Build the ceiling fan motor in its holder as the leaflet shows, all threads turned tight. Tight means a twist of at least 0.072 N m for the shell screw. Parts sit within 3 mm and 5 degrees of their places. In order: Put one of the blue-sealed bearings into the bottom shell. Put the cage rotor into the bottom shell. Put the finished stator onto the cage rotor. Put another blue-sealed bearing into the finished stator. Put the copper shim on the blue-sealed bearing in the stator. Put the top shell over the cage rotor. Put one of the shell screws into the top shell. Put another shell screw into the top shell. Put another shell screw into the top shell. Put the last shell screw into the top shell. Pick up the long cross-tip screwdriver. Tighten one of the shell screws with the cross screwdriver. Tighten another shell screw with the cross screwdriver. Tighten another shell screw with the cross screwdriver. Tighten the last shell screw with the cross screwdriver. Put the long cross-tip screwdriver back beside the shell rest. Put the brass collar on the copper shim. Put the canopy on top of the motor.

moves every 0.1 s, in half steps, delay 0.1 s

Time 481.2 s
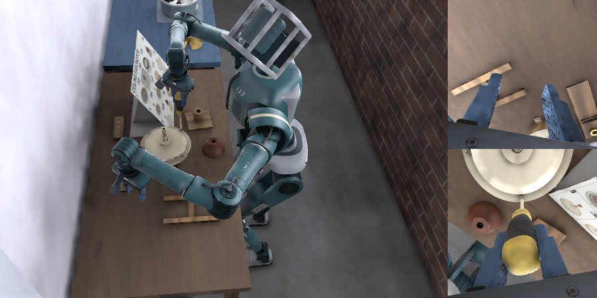C550 R464780548500600501414500551028e465740621 L438776437500600501417500556046e507738411

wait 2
R500504500
R502508501500508500500
R503508500500548500500
R501508498500590500500
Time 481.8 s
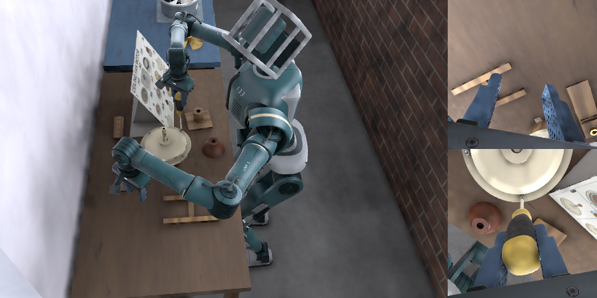C550 R465780548500600500415500553028e465740621 L438775437500600501417500556046e507738411

R501508498500608500500
R501506498498612499500e505482503
R501506498498614499500
R500506497498614499500
